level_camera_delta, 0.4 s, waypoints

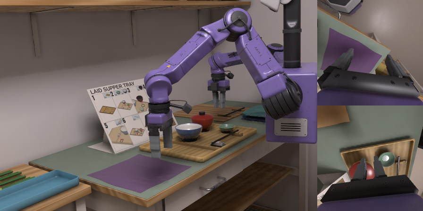R 265 385 1812, 0 100 -1, 77 0 -64, 24. L -14 381 1181, 0 100 0, -37 0 -93, 94. Base. Camera 1304, -1 20 98, 100 7 0

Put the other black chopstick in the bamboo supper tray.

R570495656501500499500 L500500500500500500500 B500500500
